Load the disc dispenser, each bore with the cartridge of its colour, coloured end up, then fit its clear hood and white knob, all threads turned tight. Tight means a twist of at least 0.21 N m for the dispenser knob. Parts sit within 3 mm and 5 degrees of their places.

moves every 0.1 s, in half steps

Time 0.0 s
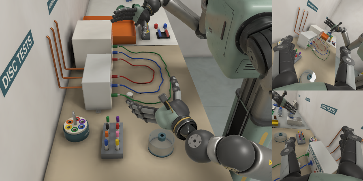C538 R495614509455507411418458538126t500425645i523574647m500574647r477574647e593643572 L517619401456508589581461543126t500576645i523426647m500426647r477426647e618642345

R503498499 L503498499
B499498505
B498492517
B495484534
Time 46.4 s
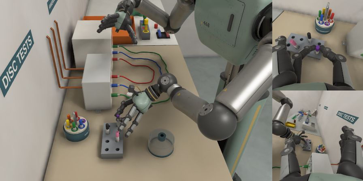C538 R485614491493507401409458504126t500425645i523574647m500574647r477574647e552643586 L486676437420556477473500596006t500513644i523412640m500489646r477412640e558619374

L497436501500496500500i500505503r500505503
L488420500500494500500i500505503r500502501
L461422503500490500500r500502501
L434438504500486500500
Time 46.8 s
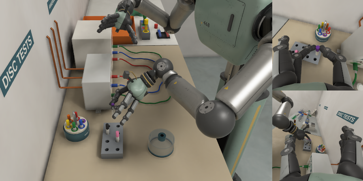C538 R485614491493507401409458504126t500425645i523574647m500574647r477574647e552643586 L482661437421556474468500595006t500513644i523417643m500489646r477415642e557617374

L416456505501486503500
L407468502501486503500
L402476502499486502500
L407488502499486502500r500502501
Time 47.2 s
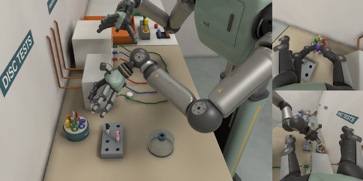C538 R485614491493507401409458504126t500425645i523574647m500574647r477574647e552643586 L460654436426556464457500590006t500513644i523418644m500489646r477416643e554626387

L427512502501486503500
L452536500501488503500
L477542501499492502500
L495534501
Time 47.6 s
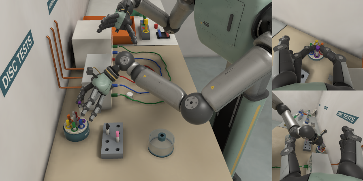C538 R485614491493507401409458504126t500425645i523574647m500574647r477574647e552643586 L450661436429557458450501586006t500513644i523418644m500489646r477418644e552631400

L503518499
L504504500
hold
hold
hold
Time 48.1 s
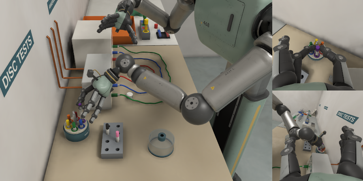C538 R485614491493507401409458504126t500425645i523574647m500574647r477574647e552643586 L450663436429556458450500586006t500513644i523418644m500489646r477418644e552632400

hold
L501508498
L501516498
L503520499
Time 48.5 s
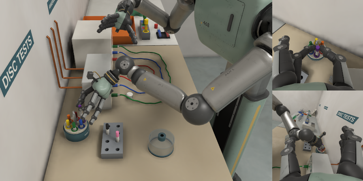C538 R485614491493507401409458504126t500425645i523574647m500574647r477574647e552643586 L450666436428556458450500587006t500513644i523418644m500489646r477418644e553633401

L503520499
L502520501
L503524499
L503532499
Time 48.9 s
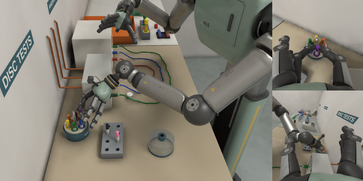C538 R485614491493507401409458504126t500425645i523574647m500574647r477574647e552643586 L450671436429556458450500587006t500513644i523418644m500489646r477418644e554635403

L503536499t500492497m500513495r500501500e508512509
L503530499t500497499m500505498
L503520499t500501500m500499500r500499500
L503510499r500499500
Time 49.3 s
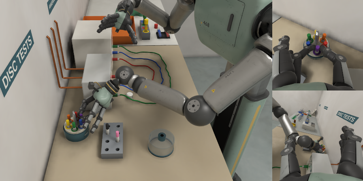C538 R485614491493507401409458504126t500425645i523574647m500574647r477574647e552643586 L450677436429556458450500586009t500514644i523418644m500487646r477418644e556637404

Lt500501500
Lt500501500m500500499
Lt500501500
Lt500501500m500499500
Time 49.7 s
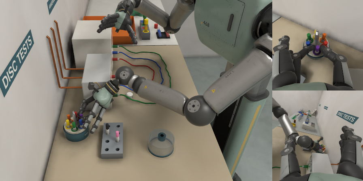C538 R485614491493507401409458504126t500425645i523574647m500574647r477574647e552643586 L450678436429556458450500587011t500515644i523418644m500487646r477418644e556637404

L503494499
L503478499
L503456499i500495497m500499500r500495497
L504434498i500490494r500490494
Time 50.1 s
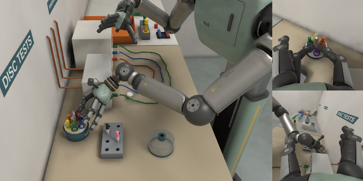C538 R485614491493507401409458504126t500425645i523574647m500574647r477574647e552643586 L450673437428556458450500587012t500516644i523417643m500486646r477417643e555636403

L504424498t500502500i500488492m500497500r500486491
L503432499t500506501i500489492m500494501r500487491
L503452499t500510501i500490492m500491501r500490492
L503476499t500512500i500492493m500489500r500495496
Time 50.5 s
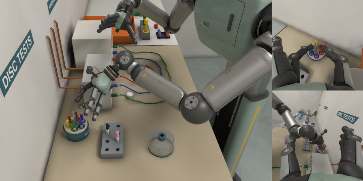C538 R485614491493507401409458504126t500425645i523574647m500574647r477574647e552643586 L450659436428556459450500587025t500522645i523402633m500479647r477401633e551630400

L503490499t500513500m500488500r500496496
Lt500513500i500497497m500488500r500497497
Lt500512500m500488500r500497497
Lt500512500m500488500r500497498
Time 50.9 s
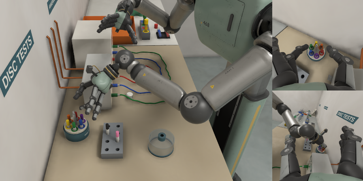C538 R485614491493507401409458504126t500425645i523574647m500574647r477574647e552643586 L450658436428556458450500587054t500536645i523398629m500465647r477401632e551630400

Lt500512500m500488500
Lt500511500i500500501m500490500r500497497
Lt500513501i500505505m500489501r500503502
Lt500518502i500515511m500483501r500513509
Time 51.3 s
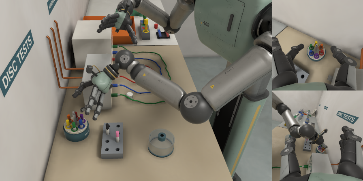C538 R485614491493507401409458504126t500425645i523574647m500574647r477574647e552643586 L450659436428556458450500587077t500548645i523398630m500453647r477399631e551630400

Lt500524501i500521514m500477500r500522514
Lt500522499i500522512m500479499r500522513
Lt500513499i500515508r500515508
Lt500509498m500494499
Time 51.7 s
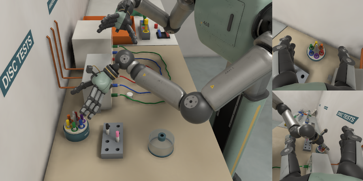C538 R485614491493507401409458504126t500425645i523574647m500574647r477574647e552643586 L450659436428556458450500587126t500572646i523423646m500427647r477424646e551630400

Lt500504499
hold
Li500501500r500501500
L502498497499500502500
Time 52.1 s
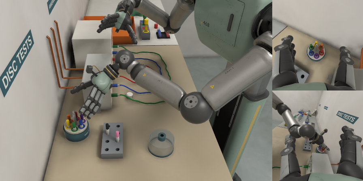C538 R485614491493507401409458504126t500425645i523574647m500574647r477574647e552643586 L450659436428556458450500587126t500576645i523426647m500426647r477426647e551630400

L500496488496504502500
L496496479493508505500e508498477
L495494472490510506500e513496466
L495492465488514509500e517496459
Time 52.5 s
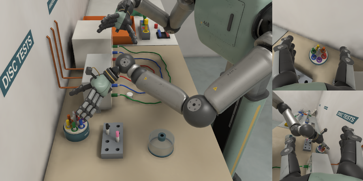C538 R485614491493507401409458504126t500425645i523574647m500574647r477574647e552643586 L449658433425552459454503589126t500576645i523426647m500426647r477426647e552629395

L493492459485518510500e523498451
L495494456483524509500e529494441
L501494454483526509500e535490435
L508498454482530508500e540486430
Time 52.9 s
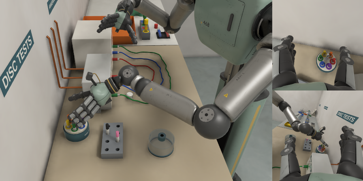C538 R485614491493507401409458504126t500425645i523574647m500574647r477574647e552643586 L447656423414540468471514595126t500576645i523426647m500426647r477426647e558627382

L516502456480534507500e547484426
L526506462483536506500e554480425
L537510463485538503500e562474423
L549518466485540498500e569468424
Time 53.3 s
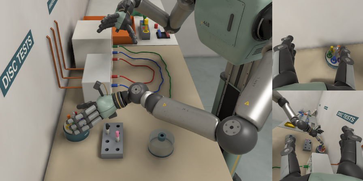C538 R485614491493507401409458504126t500425645i523574647m500574647r477574647e552643586 L453658415407534488497526596126t500576645i523426647m500426647r477426647e570622366

L563522469489542496500e575464425
L579526474492542491500e579460430
L591528478495540488500e581458438
L600528481499538486500e584456446
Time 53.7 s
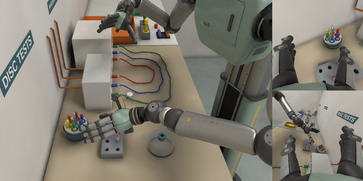C538 R485614490493507401409458504126t500425645i523574647m500574647r477574647e552643586 L470664411410541514528531591126t500576645i523426647m500426647r477426646e587614351

L609528486500536484500e584454453
L616526490504536481500
L618522496506532481500
L619516497509528480500
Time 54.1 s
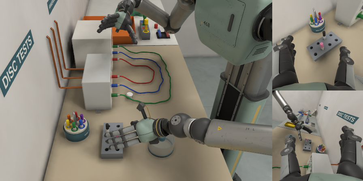C538 R485614490493507401409458504126t500425645i523574647m500574647r477574647e552643586 L496670410422551536553523581126t500576645i523426647m500426647r477426646e606605342

L613510500511526481500
L606506503511522481500
L596502506510518483500e555464492
L587498506509516484500e547466494
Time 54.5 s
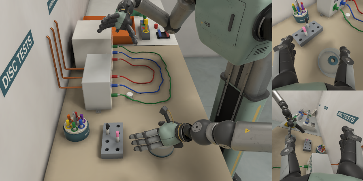C538 R485614490493507401409458504126t500425645i523574647m500574647r477574647e552643586 L518671411436557551567509573126t500576645i523426647m500426647r477426646e621597339

L572496507510514487500
L558496508509510489500
L543494506507506492500
L526496503503504495500
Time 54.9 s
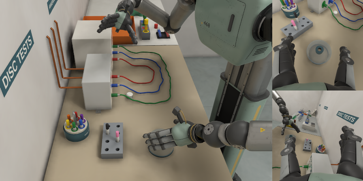C538 R485614490493507401409458504126t500425645i523574647m500574647r477574647e552643586 L530670412444559558572500569126t500576645i523426647m500426647r477426646e629593339

hold
hold
hold
hold
hold
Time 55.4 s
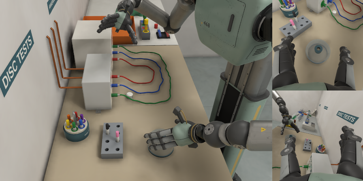C538 R485614490493507401409458504126t500425645i523574647m500574647r477574647e552643586 L530670412445559559573500569126t500576645i523426647m500426647r477426646e630592339

L501498503
hold
hold
hold
L501512507t500497500i500503500m500503500r500503500
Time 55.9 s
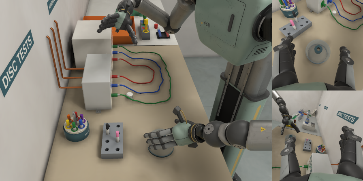C538 R485614490493507401409458504126t500425645i523574647m500574647r477574647e552643586 L530670412445559559573500569126t500576645i523426647m500426647r477426647e630592339

L500526516t500495500i500505500m500505500r500505500
L500532516i500505500m500505500r500505500
L500530509t500496500i500504500m500504500r500505500
L502530504i500503500m500503500
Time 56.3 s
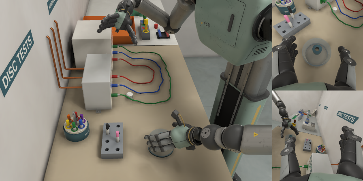C538 R485614490493507401409458504126t500425645i523574647m500574647r477574647e552643586 L529677415445559559573500569121t500570645i523432647m500432647r477432647e626596340

L502530501t500499500i500501500m500501500r500501500
L503530499t500494502i500503501m500503501r500503501
L502528501t500499500i500502500m500502500r500502500
L502526501t500496499i500505500m500505500r500505500
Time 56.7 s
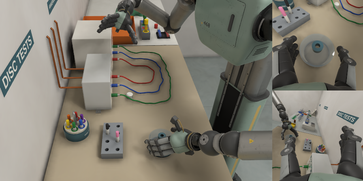C538 R485614490493507401409458504126t500425645i523574647m500574647r477574647e552643586 L529684415445559559573500569113t500567646i523436647m500436647r477436647e624599340

L502524501t500494498i500507499m500508499r500507499
L502512501t500491499i500509499m500510499r500509499
Lt500491500i500510500m500510500r500510500
Lt500492500i500504500m500505500r500505500
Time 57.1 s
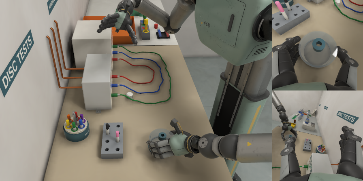C538 R485614490493507401409458504126t500425645i523574647m500574647r477574647e552643586 L529687415445559559573500569097t500559645i523445647m500445646r477445646e623601340

Lt500504500i500505500m500500501r500501500
R502500501t500501500i500499500m500499500r500499500 L502496501t500501500i500501500m500503500r500502500
R504508500506496501500t500505500i500495500m500495500r500495500 L500480500502502501500t500493501i500504500m500506500r500506500e499488497
R506516501513492501500t500508500i500492500m500492500r500492500 L495458501t500485501i500506500m500509500r500509500e503478495
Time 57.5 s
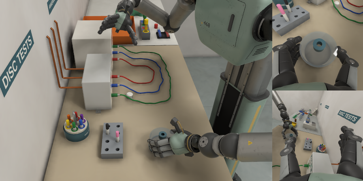C538 R486615490494509401409458502126t500427645i523572647m500572647r477572647e551642587 L529685415445559559573500568096t500560645i523449647m500446647r477447646e623600340

R508526502521488500500t500510500i500490500m500490500r500490500 L476436505t500484502i500506501r500508501e494476494
R509536500528486500500t500510499i500490499m500490499r500490499 L458426508497502501500t500482500i500509500m500513500r500512500
R509542500532484500500t500508499i500490499m500490499r500490499e451430550 L433430512
R511544501532482500500t500507500i500490500m500490500r500490500e447416553 L415444516500502500500
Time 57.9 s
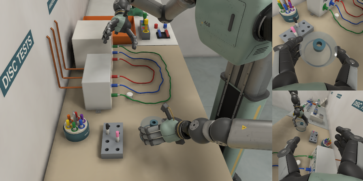C538 R487622490504528404410459485102t500438645i523558646m500558646r477558646e543632594 L520671417445559559574501568094t500559645i523452647m500447646r477449646e619596339

R512544500531480502500t500506500i500490500m500490500r500490500 L404458519
R513542498532480504500t500507500i500489500m500489500r500489500 L400466519500502500500
R513542498533482507500t500508500i500488500m500488500r500488500 L401474520
R513542498533482507500t500508499i500488500m500488500r500488500 L401476520499502502500e403498521
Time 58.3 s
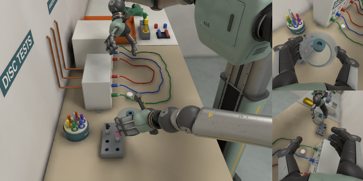C538 R490634490518552417416464460079t500446645i523543647m500543647r477543647e531616600 L496663421446559561575500566094t500559645i523452647m500447646r477449646e600597341

R513542498532482509500t500509499i500488500m500488500r500488500 L401474520499504502500e406492524
R512542500532482509500t500509500i500489500m500489500r500489500 L402474518e407492530
R513542501530484508500t500510500i500495500m500495500r500495500 L404476519
R513540501529484510500t500510500i500495500m500495500r500495500 L408478517
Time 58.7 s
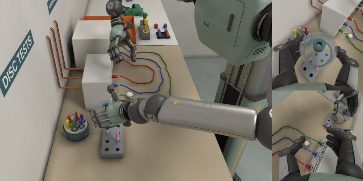C538 R492643490523569431423470443060t500455645i523533647m500533647r477533647e518601600 L477659425448558562576500565094t500559645i523452647m500447646r477449646e580596347

R514540499528484511500t500510500i500497500m500497500r500497500 L408476517499502502500
R515542497529482514500t500510500e446522449 L403476516
R514544496529482514500t500503500i500497500m500497500r500497500e446514446 L400484519497502501500
R509544496529482514500i500499500m500499500r500499500e444502445 L400494519
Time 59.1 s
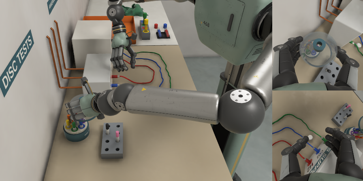C538 R495654490524585453436478427047t500465645i523529647m500529647r477529647e507603591 L452654430449559563577500563094t500559645i523452647m500447646r477449646e562594358

R507546495529482514500t500502500e441484446 L425524515
R507546495530482517500t500504500i500499500m500499500r500499500e442470448 L459556507499502502500
R507544495529482519500t500509498i500496499m500496499r500496499e444464445 L487562499
R507544495528480520500t500502500i500501500m500501500r500501500e447468440 L499548497
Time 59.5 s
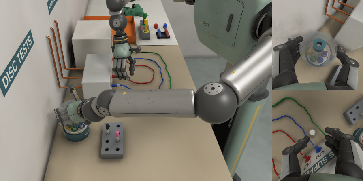C538 R495665490517595475449487415041t500469644i523527646m500527646r477527646e495597580 L443665431450559563578500562094t500559645i523452647m500447646r477449646e552598369

R506546497526480519500e452474436 L504524498
R506548497526482519500e453474429 L504508500
R504546498525484521500t500499500e456476424
R504542498523484520500e461480423
